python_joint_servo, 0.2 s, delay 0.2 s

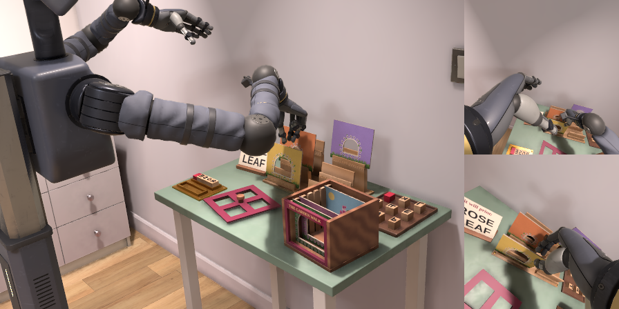R joints 68 34 -65 87 -132 78 -134, 645 -167 166, -9 0 -100, 100 1 -9, 13, tips 15 33 125, 24 61 126, 7 61 125, -10 40 66, -21 39 60. L joints 97 35 -63 127 51 -93 128, 506 30 479, 44 -65 -62, -87 -49 -10, 96, tips 15 12 123, 21 -106 124, 4 -106 125, -13 -107 122, -28 -104 102. Torso joints 720. Base. Camera -428 -1328 765, 55 74 -38, 78 -62 -8
right.servo_j([1.180, 0.592, -1.131, 1.515, -2.309, 1.368, -2.332])
right.gripper.move(0.013)
right.move_thumb(0.015, 0.033, 0.125)
right.move_index(0.024, 0.061, 0.126)
right.move_middle(0.007, 0.061, 0.125)
right.move_ring(-0.010, 0.040, 0.066)
right.move_little(-0.021, 0.039, 0.060)
left.servo_j([1.692, 0.614, -1.098, 2.217, 0.889, -1.627, 2.235])
left.gripper.move(0.096)
left.move_thumb(0.015, 0.012, 0.123)
left.move_index(0.021, -0.106, 0.124)
left.move_middle(0.004, -0.106, 0.125)
left.move_ring(-0.013, -0.107, 0.122)
left.move_little(-0.028, -0.104, 0.102)
torso.move(0.720)
base.move(0.000, 0.000, 0.000)

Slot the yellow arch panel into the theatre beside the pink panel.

right.servo_j([1.187, 0.505, -1.157, 1.420, -2.338, 1.335, -2.332])
right.move_ring(-0.010, 0.040, 0.065)
left.servo_j([1.692, 0.614, -1.098, 2.217, 0.890, -1.626, 2.235])
